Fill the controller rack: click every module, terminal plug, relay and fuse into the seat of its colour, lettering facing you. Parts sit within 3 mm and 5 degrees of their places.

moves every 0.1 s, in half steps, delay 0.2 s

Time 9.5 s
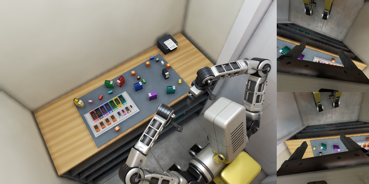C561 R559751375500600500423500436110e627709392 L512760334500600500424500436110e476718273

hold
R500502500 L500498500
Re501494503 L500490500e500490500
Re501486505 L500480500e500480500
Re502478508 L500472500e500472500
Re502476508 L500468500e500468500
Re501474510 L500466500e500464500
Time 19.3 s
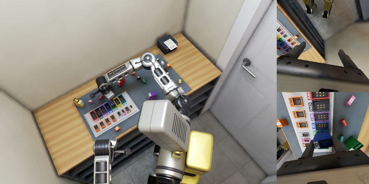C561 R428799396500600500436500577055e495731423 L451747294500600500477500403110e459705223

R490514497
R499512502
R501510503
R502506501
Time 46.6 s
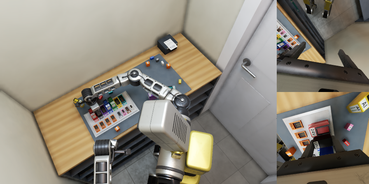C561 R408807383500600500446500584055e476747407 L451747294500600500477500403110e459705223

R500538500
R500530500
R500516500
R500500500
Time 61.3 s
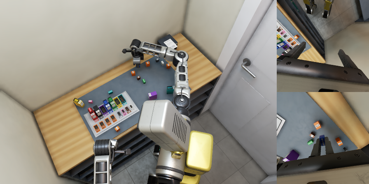C561 R473798462500600500506500600015e543748438 L451747294500600500477500403110e459705223

R412490393497546501500
R412490393499544502500
R414492394500544500500
R414492394500546500500
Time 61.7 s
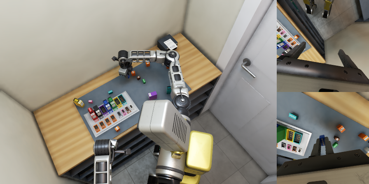C561 R455796438500600500538500592015e529746438 L451747294500600500477500403110e459705223

R414494394499546502500
R414498394499544502500e406486463
R420500399500542500500e405490456
R426498410500538500500e416496453
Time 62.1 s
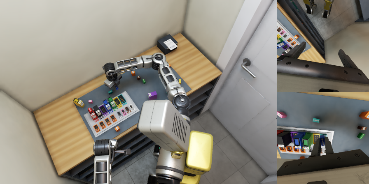C561 R435795412500600500569500573015e505744431 L451747294500600500477500403110e459706224

R444502430499530502500e436498460
R462504454499520502500e459500471
R481504477499510502500e477502484
R493506491500504500500e496500495
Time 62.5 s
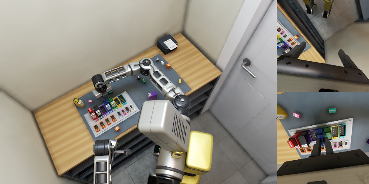C561 R424795397500600500583500556015e492744423 L451747294500600500477500403110e459705223

R500510500
R500510500
hold
R500502500
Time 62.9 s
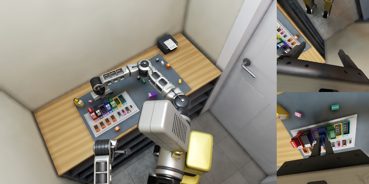C561 R422796395500600500584500554015e489744421 L451747294500600500477500403110e459706224

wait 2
R501504503
R501510503
R499516502
R500522500
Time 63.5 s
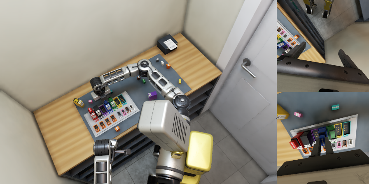C561 R422797395500600500584500554015e489744421 L451747294500600500477500403110e459706224

R500532500
R500544500
R500546500
hold
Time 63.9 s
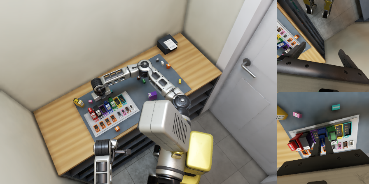C561 R422800395500600500584500554015e489746421 L452747294500600500477500403110e459706224

R500520500
R500502500
R500498500
hold
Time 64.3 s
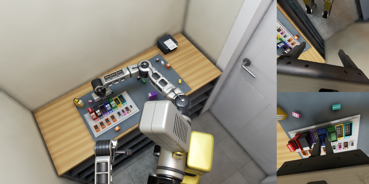C561 R422801395500600500584500554015e489746421 L452747294500600500477500403110e459706223

hold
hold
R500498500500500500510
R500498500500500500508
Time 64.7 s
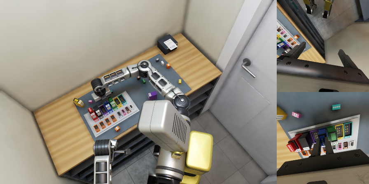C561 R422801395500600500584500554015e489746421 L451747294500600500477500403110e459706223

hold
hold
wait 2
R502480501
R507464504500500500507
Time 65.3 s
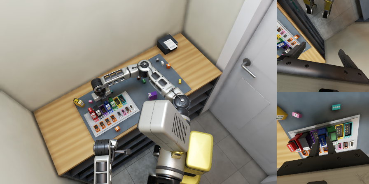C561 R422800395500600500584500554023e489746421 L451747294500600500477500403110e459706224

R526464520500502500500
R548476537500506500500
R573488557500508500500
R594500569498508499500
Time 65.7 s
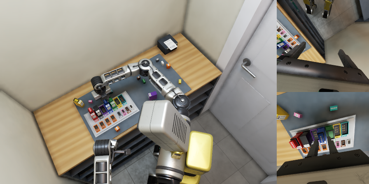C561 R424795397500600500584500554030e492744423 L451747294500600500477500403110e459706224

R604512575498510499500
R605518578500510500500
R603524577500510500500
R603526577501512498500
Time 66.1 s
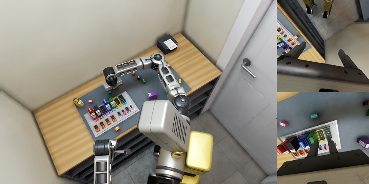C561 R442794411500600500588500548030e511745433 L451747294500600500477500403110e459706223

R603530577501512498500
R603534577500510500500
R599534572498510499500
R590534565499508497500
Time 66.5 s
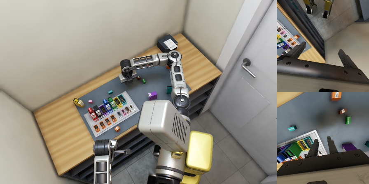C561 R467801430499600500592501540030e542748438 L451747294500600500477500403110e459706223

R567534551501506498500
R546532536500504500500
R524530519
R509528505
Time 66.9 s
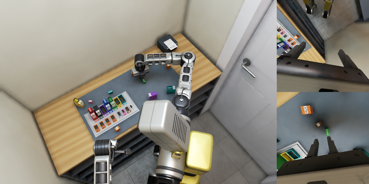C561 R483807442500600500594500535030e555749436 L451747294500600500477500403110e459706223

R500524500
R500518500
hold
R500502500
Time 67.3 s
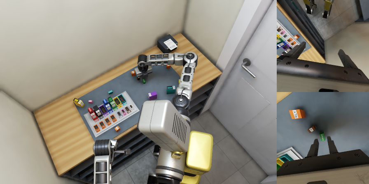C561 R486813445500600499594500534030e557749435 L451747294500600500477500403110e459706223

hold
hold
R498508499
R498518499
R500524500
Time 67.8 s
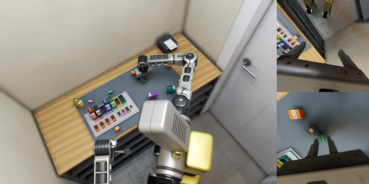C561 R486814445500600500594500534030e557749435 L451747294500600500477500403110e459706224

R500524500
R499518502
R499512502
hold
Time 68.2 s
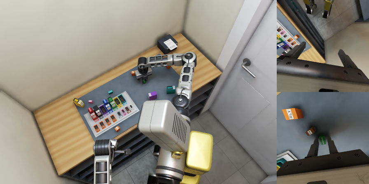C561 R486819445500600500594500534030e556749435 L451747294500600500477500403110e459706224

hold
R501500498503500499470
hold
R500502500500500500500
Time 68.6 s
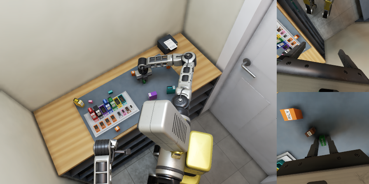C561 R486820445500600500594500534030e555749435 L451747294500600500477500403110e459706224

hold
hold
hold
R493472496
R484446488500498500500
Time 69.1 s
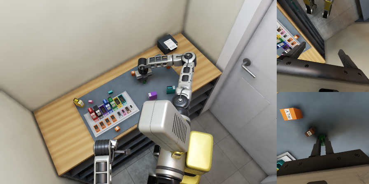C561 R486820445500600500594500534015e555749435 L451747294500600500477500403110e459706224

R460436469500496500500
R434444450500492500500
R411452434500490500500
R400456425500490500500e398490512 Le498500499
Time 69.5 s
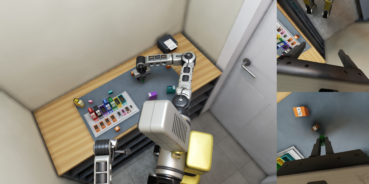C561 R482811442500600500594500535015e553749436 L451747294500600500477500403110e459706224

R398460421500488500500
R397464423500488500500
R398474421500488500500
R399476424500488500500
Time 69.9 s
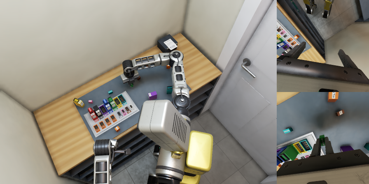C561 R462801426500600501590500543015e533747438 L451747294500600500477500403110e459706224

R404480427499490502500
R412484432499492502500
R434492447499492502500
R453496465499494502500e454488475
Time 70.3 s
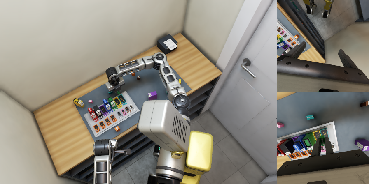C561 R440796409500600500587499550015e508745432 L451747294500600500477500403110e459706223

R477502484e479490488
R491504495e493500496
R500510500500500500500
R500510500
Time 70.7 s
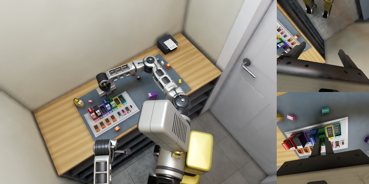C561 R430795401500600500584500554015e497743427 L451747294500600500477500403110e459705223

R500508500
hold
hold
hold
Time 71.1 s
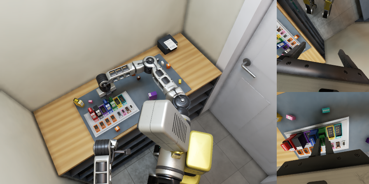C561 R430797401500600500584500554015e497744427 L451747294500600500477500403110e459706223

hold
R500504500
R501508498
R501516498
R501522498
R500532500
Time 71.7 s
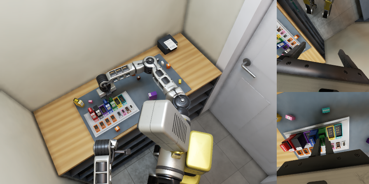C561 R430798400500600500584500554015e497745427 L451747294500600500477500403110e459706223

R500544500
R500546500
R500538500
R502520501
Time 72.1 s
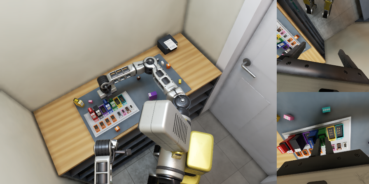C561 R430801400499600500584501554015e497746427 L452747294500600500477500403110e459705223

R502502501
R500498500
R500498500
hold
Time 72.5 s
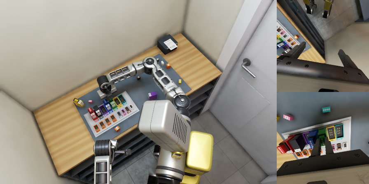C561 R430801400500600500584500554015e497746427 L451747294500600500477500403110e459706223

hold
R500498500500500500510
R500498500500500500508
hold
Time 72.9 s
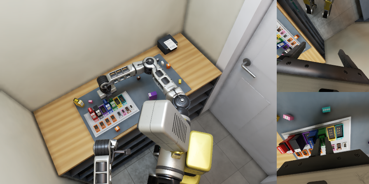C561 R430801400500600500584500554015e497746427 L451747294500600500477500403110e459706223

hold
hold
hold
R502476501
R505454508500496500512
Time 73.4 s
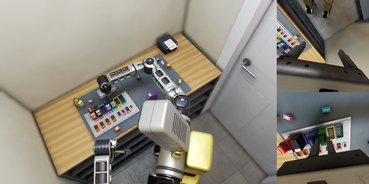C561 R430800400500600500584500554023e497746427 L451747294500600500477500403110e459706223

R518454529500484500500
R533472554500468500500
R551490583500452500500
R564502605501440498500
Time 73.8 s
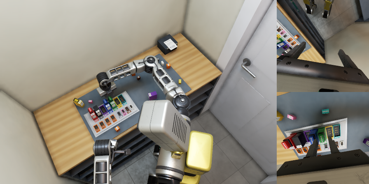C561 R431793403500600500582500558035e499744428 L451747294500600500477500403110e459706223

R571512616501434498500
R573518617501432498500
R573522617500432500500
R571526616500432500500
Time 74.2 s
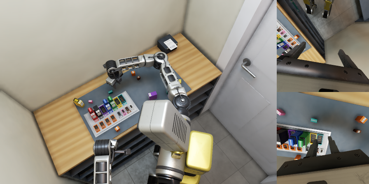C561 R444793424500600500552500586035e515745435 L451747294500600500477500403110e459706223

R567530611501434498500
R559532600501440498500
R548534577500454500500
R532534552500468500500
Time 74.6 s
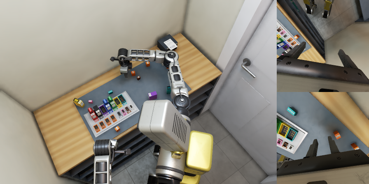C561 R458798449500600500505500600035e529748438 L451747294500600500477500403110e459706223

R517534526500482500500
R504532509
R499526502
R498520499
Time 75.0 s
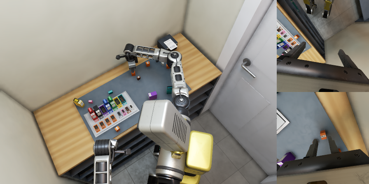C561 R466806461500600500480500598035e534749438 L451747294500600500477500403110e459706223

R500512500
hold
hold
hold
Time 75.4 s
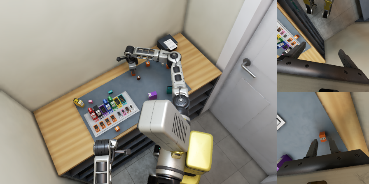C561 R465810461500600500480500598035e534750438 L451747294500600500477500403110e459706223

R500510500500498500500
R500522500e499498502
R500532500e497498501
R500532500
R500526500
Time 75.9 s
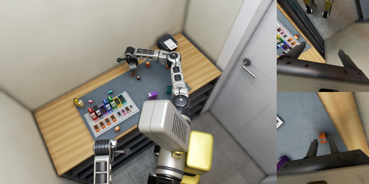C561 R466813461500600500479500598035e533750438 L451747294500600500477500403110e459706223

R500516500502500501465
R500508500
hold
hold
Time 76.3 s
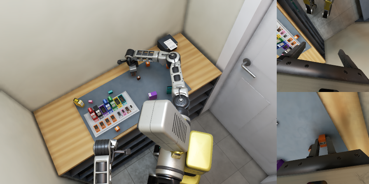C561 R466818462499600500479499598020e533750438 L451747294500600500477500403110e459706223

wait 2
R501488498
R498472492498502499500
R488454472500512500500
R477446445501522498500
R466440415500534500500
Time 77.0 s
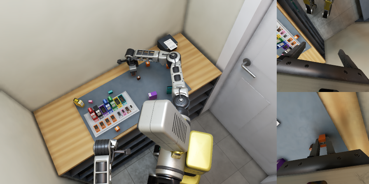C561 R465815461500600500480500598020e533750438 L451747294500600500477500403110e459706223

R457440391500542500500
R453442382500546500500
R452444381498548499500
R453448382497550501500e442480492
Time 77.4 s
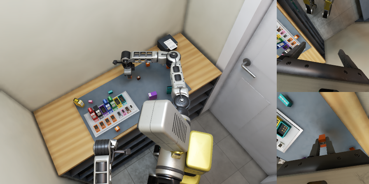C561 R459803444500600501503499600020e531748438 L451747294500600500477500403110e459706223

R452452381499550502500e435476487
R453462379500550500500e425478481
R453474382498548499500
R453492382498548499500
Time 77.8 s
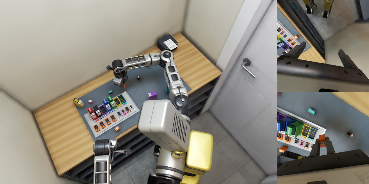C561 R449792418499600501537500593020e519744436 L451747294500600500477500403110e459705223

R452508384499548502500
R455530387499546502500
R459548399499542502500
R469560423500534500500
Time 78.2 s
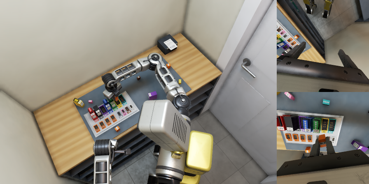C561 R440789393500600501567499574020e501742429 L451747294500600500477500403110e459705224

R480562447500522500500e461520472
R490562473499512502500e484516488
R496556491e495520497
R500542500
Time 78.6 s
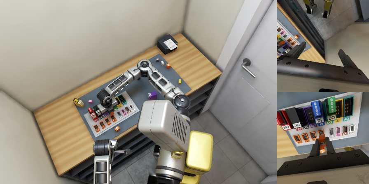C561 R433801375501600501583499556020e489746421 L451747294500600500477500403110e459705223

R500528500
R499514502
hold
hold
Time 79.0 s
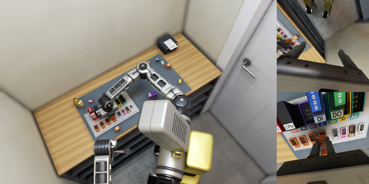C561 R433811374500600501584500554020e488749420 L451747294500600500477500403110e459706223

hold
R500500500
R499504502498500499500
R499512502
R499522502
R500536500
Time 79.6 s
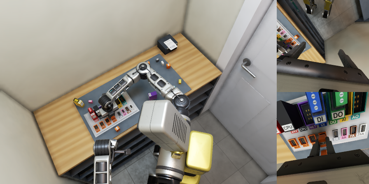C561 R433812374500600500584500554020e488750420 L451747294500600500477500403110e459706223

R500546500
R499550502
hold
R499522502
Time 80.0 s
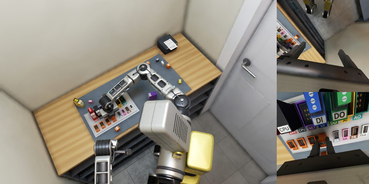C561 R433814374500600500584500554020e488751420 L452747294500600500477500403110e459705224

R500502500
R500498500
hold
hold
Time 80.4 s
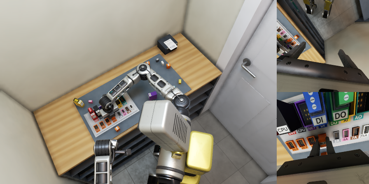C561 R433815374500600500584500554020e488752420 L451747294500600500477500403110e459706223

hold
R500498500500500500510
R500498500500500500508
hold
